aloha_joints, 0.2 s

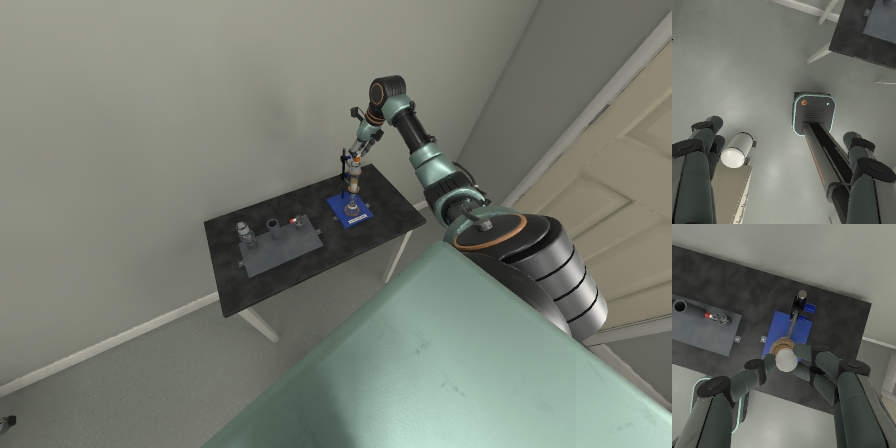R joints 34 47 79 48 -97 74, 582 -527 322, 32 4 -94, 14 -99 0, 16, tips 0 -16 144, 12 17 146, -12 16 146. L joints 14 125 138 -55 76 -51, 314 326 484, 0 0 -100, 0 -100 0, 126, tips 0 75 145, 12 -74 147, -12 -74 147. Torso joints 796. Base. Camera 111 -47 799, 47 -38 -80, -63 -78 0
[0.247, 2.176, 2.403, -0.964, 1.325, -0.894, 1.00, 0.000, 0.075, 0.145, 0.012, -0.074, 0.147, -0.012, -0.074, 0.147, 0.587, 0.815, 1.374, 0.831, -1.694, 1.293, 0.12, 0.000, -0.016, 0.144, 0.012, 0.017, 0.146, -0.012, 0.016, 0.146, 0.796, 0.000, 0.000, 0.000]

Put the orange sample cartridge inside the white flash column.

[0.246, 2.175, 2.401, -0.965, 1.326, -0.895, 1.00, 0.000, 0.075, 0.145, 0.012, -0.074, 0.147, -0.012, -0.074, 0.147, 0.629, 0.767, 1.345, 0.752, -1.755, 1.273, 0.01, 0.000, -0.009, 0.141, 0.012, 0.012, 0.144, -0.012, 0.010, 0.144, 0.796, 0.000, 0.000, 0.000]
